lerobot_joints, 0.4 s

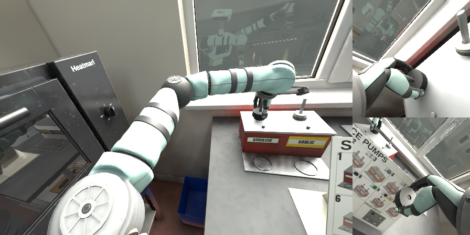R joints 115 71 -82 75 134 -77 18, 633 -239 296, -1 1 -100, 83 56 0, 47, tips 14 9 105, 19 69 105, 6 69 105. L joints 104 58 -85 75 98 -100 117, 677 283 159, 0 -1 -100, -71 -70 1, 47, tips 14 -8 105, 20 -68 106, 5 -68 105. Torso joints 181. Base. Head 54 26. Camera 161 74 498, 43 72 -54, 79 -59 -17
{"right_j1.pos": 115.4, "right_j2.pos": 71.1, "right_j3.pos": -82.5, "right_j4.pos": 75.1, "right_j5.pos": 133.5, "right_j6.pos": -77.0, "right_j7.pos": 18.0, "right_grip.pos": 58, "right_thumb_x.pos": 13.7, "right_thumb_y.pos": 9.1, "right_thumb_z.pos": 104.6, "right_index_x.pos": 19.3, "right_index_y.pos": 69.0, "right_index_z.pos": 105.5, "right_middle_x.pos": 5.6, "right_middle_y.pos": 68.6, "right_middle_z.pos": 105.4, "left_j1.pos": 104.2, "left_j2.pos": 57.6, "left_j3.pos": -85.0, "left_j4.pos": 74.5, "left_j5.pos": 97.6, "left_j6.pos": -99.8, "left_j7.pos": 117.3, "left_grip.pos": 58, "left_thumb_x.pos": 14.1, "left_thumb_y.pos": -8.4, "left_thumb_z.pos": 104.7, "left_index_x.pos": 19.9, "left_index_y.pos": -68.2, "left_index_z.pos": 105.5, "left_middle_x.pos": 5.3, "left_middle_y.pos": -67.9, "left_middle_z.pos": 105.2, "t1.pos": 180.6, "forward.pos": 0.0, "left.pos": 0.0, "turn_left.pos": 0.0, "pan.pos": 53.7, "tilt.pos": 26.0}

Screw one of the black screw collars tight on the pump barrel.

{"right_j1.pos": 115.4, "right_j2.pos": 71.3, "right_j3.pos": -82.5, "right_j4.pos": 75.3, "right_j5.pos": 133.4, "right_j6.pos": -76.9, "right_j7.pos": 18.1, "right_grip.pos": 40, "right_thumb_x.pos": 13.5, "right_thumb_y.pos": 29.1, "right_thumb_z.pos": 101.6, "right_index_x.pos": 18.3, "right_index_y.pos": 59.0, "right_index_z.pos": 104.5, "right_middle_x.pos": 5.5, "right_middle_y.pos": 58.0, "right_middle_z.pos": 102.9, "left_j1.pos": 93.0, "left_j2.pos": 67.5, "left_j3.pos": -70.9, "left_j4.pos": 78.6, "left_j5.pos": 99.0, "left_j6.pos": -70.6, "left_j7.pos": 50.1, "left_grip.pos": 40, "left_thumb_x.pos": 11.9, "left_thumb_y.pos": -27.2, "left_thumb_z.pos": 101.6, "left_index_x.pos": 18.8, "left_index_y.pos": -55.9, "left_index_z.pos": 104.2, "left_middle_x.pos": 5.1, "left_middle_y.pos": -57.0, "left_middle_z.pos": 103.0, "t1.pos": 181.0, "forward.pos": -0.1, "left.pos": 0.0, "turn_left.pos": 0.0, "pan.pos": 53.7, "tilt.pos": 26.0}
